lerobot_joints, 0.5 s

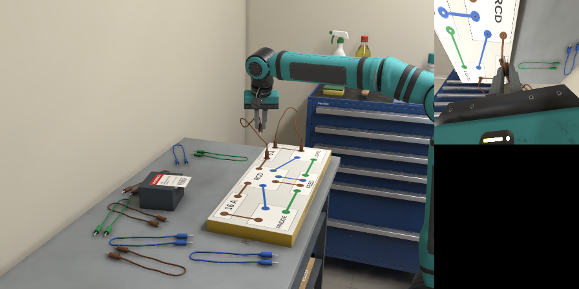R joints 37 -1 92 -12 82 59, 527 -402 192, -2 -24 -97, 100 -8 0, 12. Base. Camera 721 1123 703, -3 -93 -35, -100 4 -1
{"j1.pos": 36.5, "j2.pos": -1.0, "j3.pos": 92.0, "j4.pos": -12.0, "j5.pos": 81.7, "j6.pos": 59.2, "grip.pos": 11, "forward.pos": 0.0, "left.pos": 0.0, "turn_left.pos": 0.0}

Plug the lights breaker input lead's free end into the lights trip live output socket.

{"j1.pos": 25.9, "j2.pos": 2.4, "j3.pos": 96.5, "j4.pos": -44.8, "j5.pos": 86.0, "j6.pos": 98.2, "grip.pos": 0, "forward.pos": -0.2, "left.pos": 0.2, "turn_left.pos": 0.0}
